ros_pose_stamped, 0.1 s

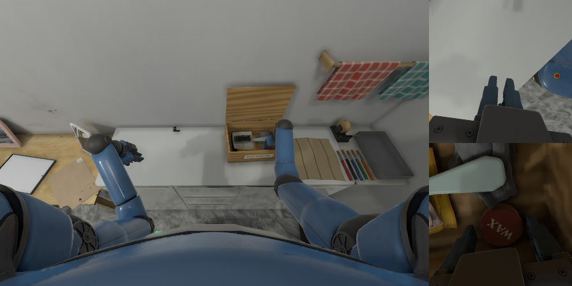R 573 -327 45, 0 0 -100, 5 -100 0, 79. L 452 358 189, 26 -18 -95, -82 -56 -12, 13. Base. Head 0 58. Camera 100 0 882, 53 0 -85, 0 -100 0
right_pose: {position: {x: 0.5725, y: -0.3273, z: 0.0452}, orientation: {x: 1.000, y: 0.027, z: 0.001, w: 0.001}}
right_gripper: {position: 0.0787}
left_pose: {position: {x: 0.4515, y: 0.3576, z: 0.1889}, orientation: {x: 0.868, y: -0.471, z: 0.157, w: 0.016}}
left_gripper: {position: 0.0129}
base: {forward: 0.0000, left: 0.0000, turn_left: 0.000}
head: {pan: 0.002, tilt: 1.011}

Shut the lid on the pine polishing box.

right_pose: {position: {x: 0.5727, y: -0.3273, z: 0.0728}, orientation: {x: 1.000, y: 0.027, z: 0.000, w: 0.000}}
left_pose: {position: {x: 0.4514, y: 0.3579, z: 0.1888}, orientation: {x: 0.868, y: -0.472, z: 0.156, w: 0.016}}
base: {forward: 0.0000, left: -0.0001, turn_left: 0.000}
